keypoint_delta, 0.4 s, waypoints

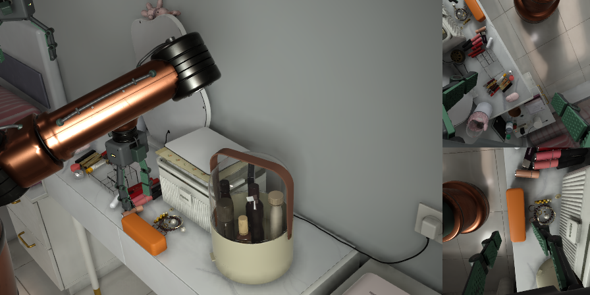R -276 774 1065, 0 100 -1, 60 0 80, 66. L -568 459 1295, 0 100 0, -100 0 5, 138. Camera 929, -3 51 86, 100 6 0

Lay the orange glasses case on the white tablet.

R499623503488501511512500489 L500500500
